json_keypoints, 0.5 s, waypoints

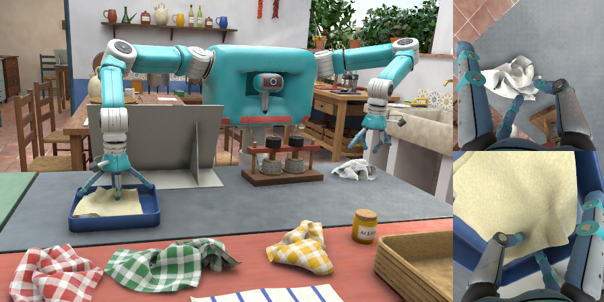R 421 -594 31, -1 0 -100, -100 -9 1, 17, tips 0 -15 123, 96 0 109, 0 15 124, -97 0 108. L 386 289 117, -3 0 -100, 99 11 -3, 27, tips 0 20 123, 95 0 110, 0 -20 123, -96 0 109. Base. Camera 1489 -644 452, -91 32 -26, 32 95 4
{"right": {"points": [422.7, -593.5, 150.8, 439.6, -592.0, 30.6, 402.7, -595.5, 31.1], "thumb": [0.0, -15.3, 123.4], "index": [95.9, 0.0, 108.7], "middle": [0.0, 15.2, 123.6], "ring": [-96.8, 0.0, 107.8]}, "left": {"points": [390.2, 289.1, 236.8, 409.9, 291.4, 116.1, 362.9, 286.1, 117.7], "thumb": [0.0, 20.4, 122.9], "index": [94.8, 0.0, 109.9], "middle": [0.0, -20.3, 123.2], "ring": [-95.6, 0.0, 108.6]}, "base": [0.0, 0.0, 0.000]}

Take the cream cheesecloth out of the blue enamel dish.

{"right": {"points": [422.0, -593.7, 150.9, 431.1, -592.8, 30.8, 411.2, -594.8, 30.9], "thumb": [0.0, -4.8, 123.0], "index": [96.5, 0.0, 108.0], "middle": [0.0, 4.0, 123.4], "ring": [-96.3, 0.0, 108.6]}, "left": {"points": [390.7, 288.4, 236.1, 410.5, 290.7, 115.4, 363.3, 285.4, 117.0], "thumb": [0.0, 21.1, 122.6], "index": [96.3, 0.0, 108.3], "middle": [0.0, -20.8, 123.0], "ring": [-95.9, 0.0, 108.3]}, "base": [0.3, 0.0, 0.000]}
